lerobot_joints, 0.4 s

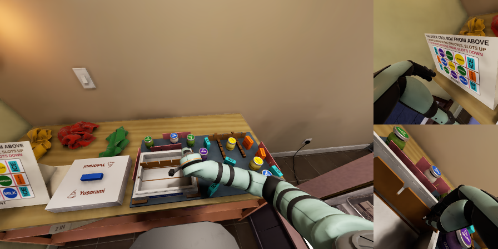R joints 36 24 -58 111 34 -108 103, 430 -38 88, 14 -1 -99, 99 2 14, 0, tips 13 34 104, 18 43 105, 3 43 106. L joints 74 126 -79 122 98 -92 122, 303 574 325, 0 0 -100, -26 -97 0, 81, tips 13 10 103, 18 -89 104, 3 -90 105. Torso joints 331. Base. Camera 100 -7 646, 72 -8 -69, -10 -99 1
{"right_j1.pos": 36.0, "right_j2.pos": 24.1, "right_j3.pos": -57.5, "right_j4.pos": 111.5, "right_j5.pos": 33.5, "right_j6.pos": -107.7, "right_j7.pos": 102.7, "right_grip.pos": 0, "right_thumb_x.pos": 12.9, "right_thumb_y.pos": 34.2, "right_thumb_z.pos": 103.7, "right_index_x.pos": 17.9, "right_index_y.pos": 42.9, "right_index_z.pos": 105.4, "right_middle_x.pos": 2.8, "right_middle_y.pos": 43.0, "right_middle_z.pos": 105.6, "left_j1.pos": 74.1, "left_j2.pos": 126.1, "left_j3.pos": -79.5, "left_j4.pos": 121.9, "left_j5.pos": 97.9, "left_j6.pos": -92.1, "left_j7.pos": 122.1, "left_grip.pos": 100, "left_thumb_x.pos": 12.7, "left_thumb_y.pos": 10.3, "left_thumb_z.pos": 103.3, "left_index_x.pos": 17.8, "left_index_y.pos": -89.1, "left_index_z.pos": 104.2, "left_middle_x.pos": 3.4, "left_middle_y.pos": -89.6, "left_middle_z.pos": 105.2, "t1.pos": 331.0, "forward.pos": 0.0, "left.pos": 0.0, "turn_left.pos": 0.0}

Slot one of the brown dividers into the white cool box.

{"right_j1.pos": 36.4, "right_j2.pos": 24.6, "right_j3.pos": -58.8, "right_j4.pos": 110.9, "right_j5.pos": 33.0, "right_j6.pos": -106.6, "right_j7.pos": 103.5, "right_grip.pos": 0, "right_thumb_x.pos": 19.2, "right_thumb_y.pos": 69.3, "right_thumb_z.pos": 80.6, "right_index_x.pos": 15.2, "right_index_y.pos": 18.5, "right_index_z.pos": 89.9, "right_middle_x.pos": 4.9, "right_middle_y.pos": 27.8, "right_middle_z.pos": 96.3, "left_j1.pos": 74.1, "left_j2.pos": 126.1, "left_j3.pos": -79.5, "left_j4.pos": 121.9, "left_j5.pos": 97.9, "left_j6.pos": -92.1, "left_j7.pos": 122.0, "left_grip.pos": 100, "left_thumb_x.pos": 12.7, "left_thumb_y.pos": 10.3, "left_thumb_z.pos": 103.3, "left_index_x.pos": 17.8, "left_index_y.pos": -89.1, "left_index_z.pos": 104.2, "left_middle_x.pos": 3.4, "left_middle_y.pos": -89.6, "left_middle_z.pos": 105.2, "t1.pos": 330.9, "forward.pos": -0.1, "left.pos": 0.1, "turn_left.pos": 0.0}
